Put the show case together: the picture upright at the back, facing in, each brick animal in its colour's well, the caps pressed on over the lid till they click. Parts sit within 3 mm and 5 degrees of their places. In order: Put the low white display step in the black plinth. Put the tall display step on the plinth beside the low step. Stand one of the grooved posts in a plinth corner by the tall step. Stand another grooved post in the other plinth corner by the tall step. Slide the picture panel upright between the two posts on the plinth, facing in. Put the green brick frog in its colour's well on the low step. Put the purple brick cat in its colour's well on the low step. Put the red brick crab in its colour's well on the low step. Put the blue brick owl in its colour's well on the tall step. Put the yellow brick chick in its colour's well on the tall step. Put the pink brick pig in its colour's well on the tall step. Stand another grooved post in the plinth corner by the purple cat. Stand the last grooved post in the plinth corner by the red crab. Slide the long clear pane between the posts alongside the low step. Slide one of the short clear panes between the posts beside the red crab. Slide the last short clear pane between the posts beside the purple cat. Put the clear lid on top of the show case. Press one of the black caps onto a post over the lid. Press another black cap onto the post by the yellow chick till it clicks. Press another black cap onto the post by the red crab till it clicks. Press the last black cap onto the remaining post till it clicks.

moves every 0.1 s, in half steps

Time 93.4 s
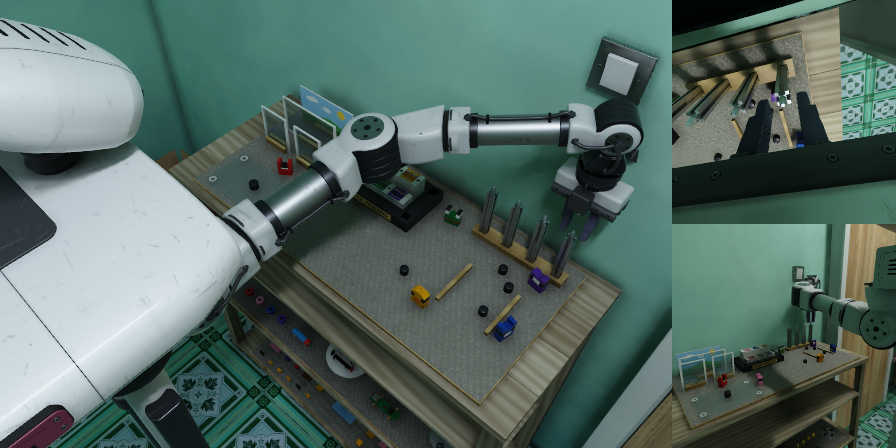C548 R593702418500600499572499430028e504657426

R499548502
R499552502e497524510
R499552502e495520509
R500540500
R500528500
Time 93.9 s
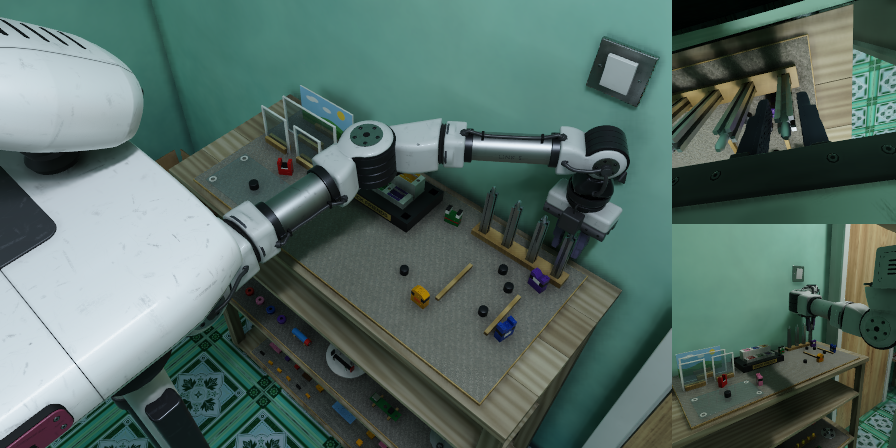C548 R592715419500600499572499431028e503662429

hold
R500504500
hold
R501500498500500500472
hold
hold
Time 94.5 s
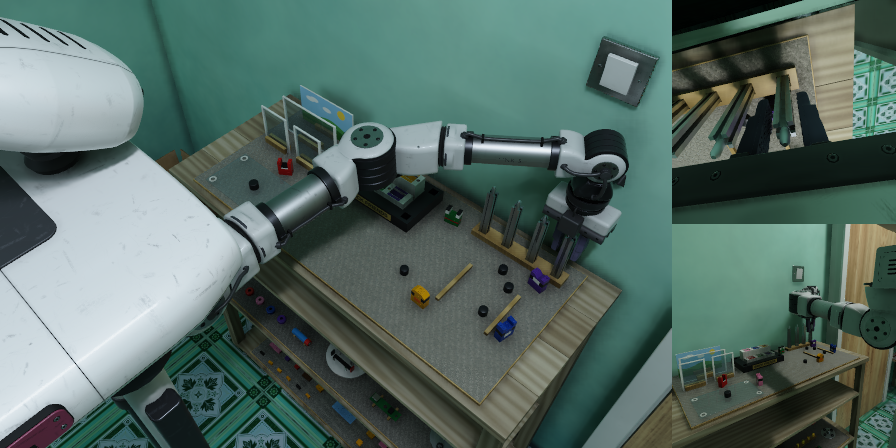C548 R592716419500600499572499431028e503663429

hold
hold
hold
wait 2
R500482500
R499464502
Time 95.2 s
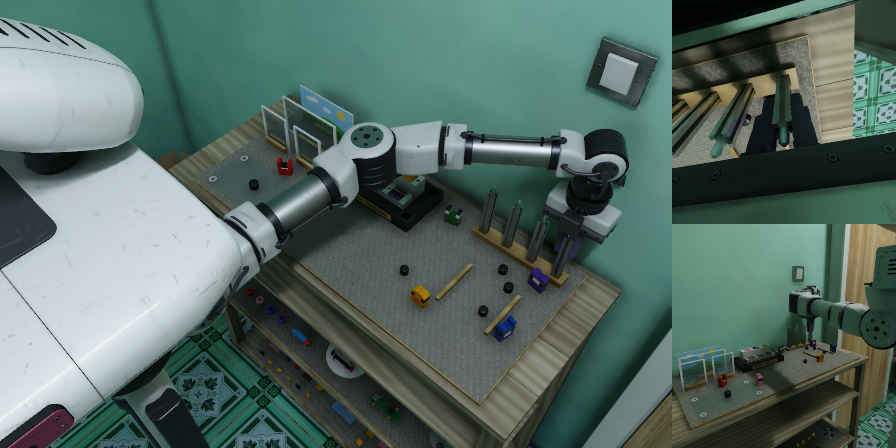C548 R592715419500600499572499431016e503663429

R498442503
R493428505
R488406509e493448496
R481392517e489438496
R479384521
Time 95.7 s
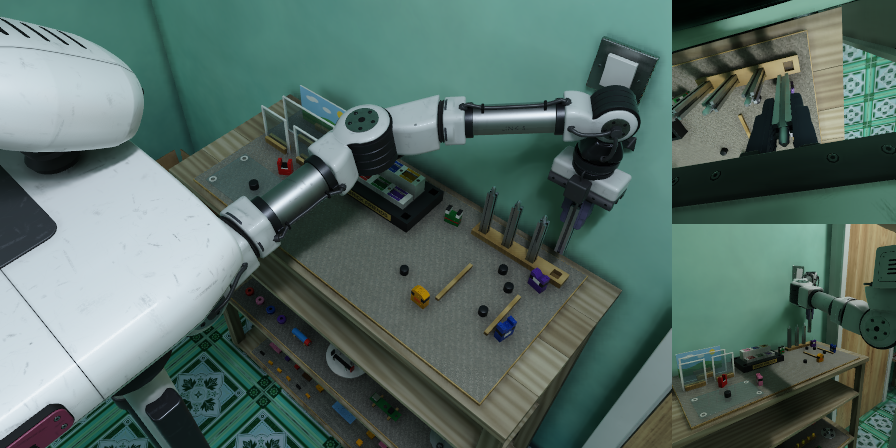C548 R590694421500600499572499431016e502652428

R476390523
R464414535
R448442551
R431470569e436482553
R421490580500498500500e423490564
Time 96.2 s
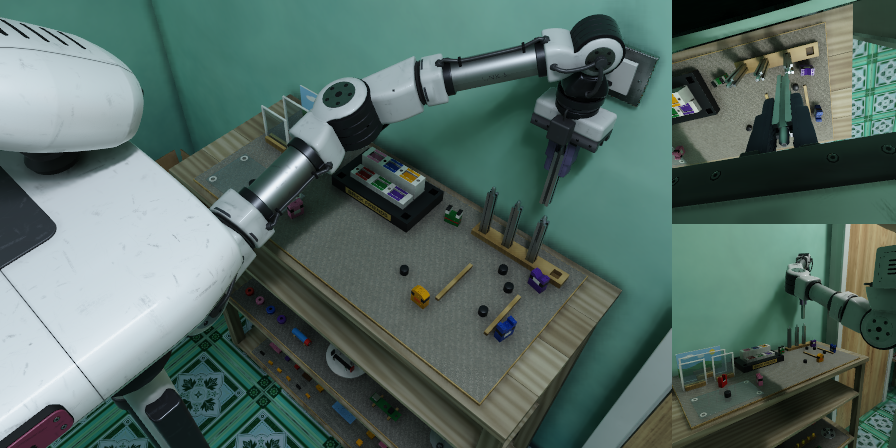C548 R579674432500600499572499430016e493643433

R414500587e415500565
R414504587e419506558
R417520582e422514553
R423540576e423524548
R430564571e427536544
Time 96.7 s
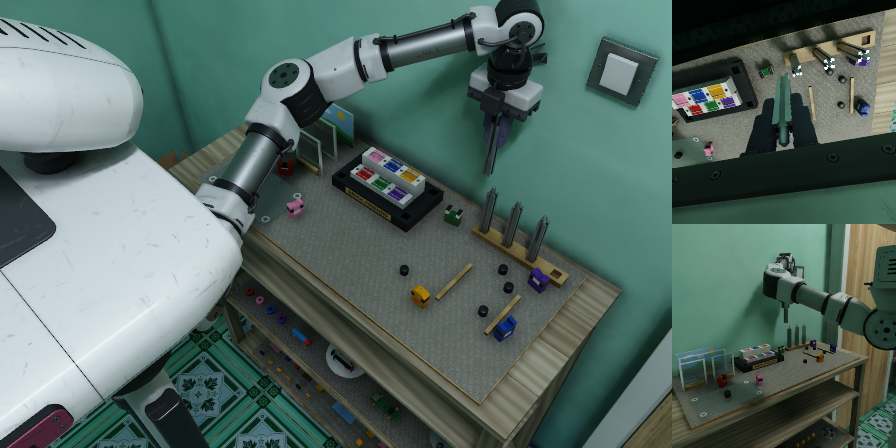C548 R559677452501600499572499431016e471646449

R436580565e430542539
R439588560e433546534
R440584558e439542528
R449576550
R463568537
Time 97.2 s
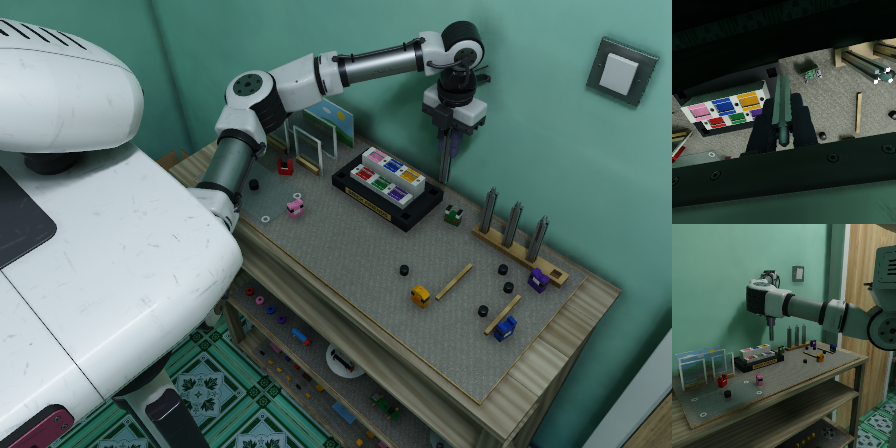C548 R543697468501600499573499431016e454657457

R480552519
R493534508
R499514502
R500504500
hold
hold
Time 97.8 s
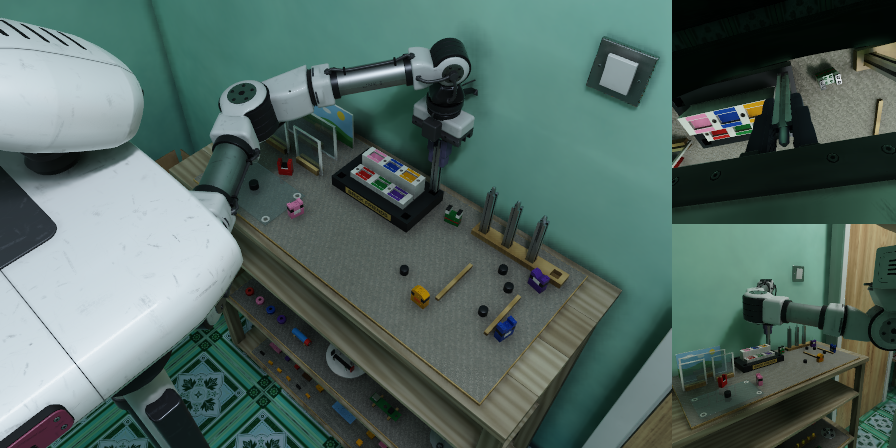C548 R539707471501600499573499431016e451662458

R500508500501498503500
R497514501
R497516501
R499514502
hold
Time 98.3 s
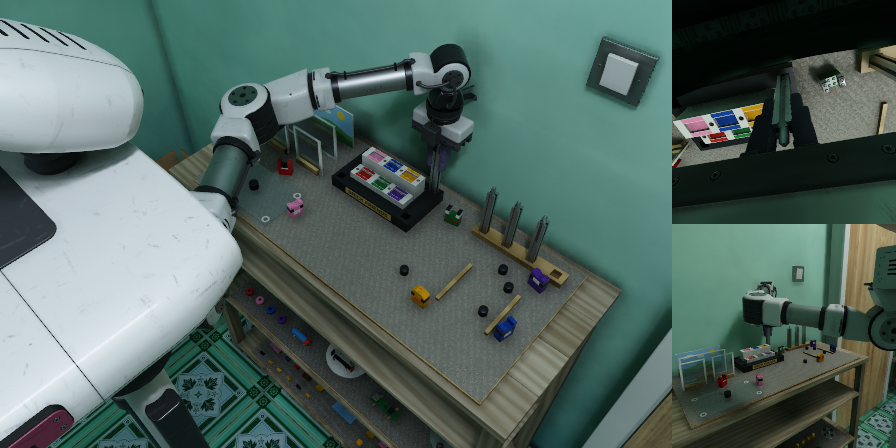C548 R539711471500600499573499432016e451663458

R500504500
hold
hold
R500508500
R500516500
R500518500
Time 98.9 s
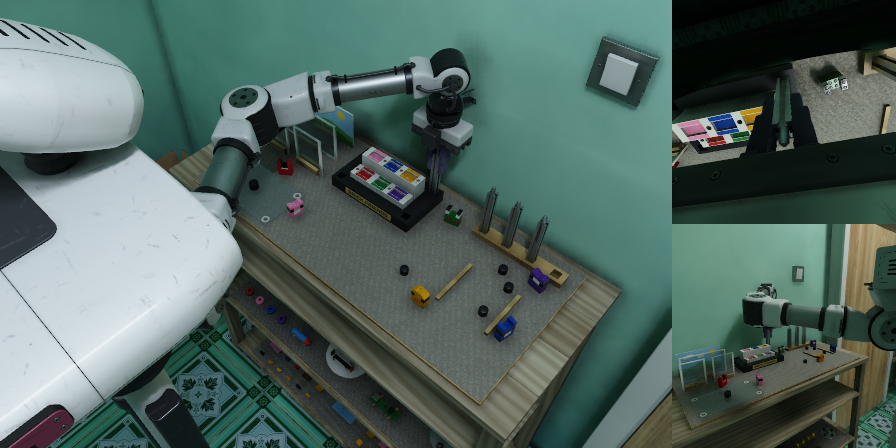C548 R539712471500600499573500432016e451664458

R500514500
R500508500
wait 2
R500502500500500500510
R500502500500500500505e500494500
hold
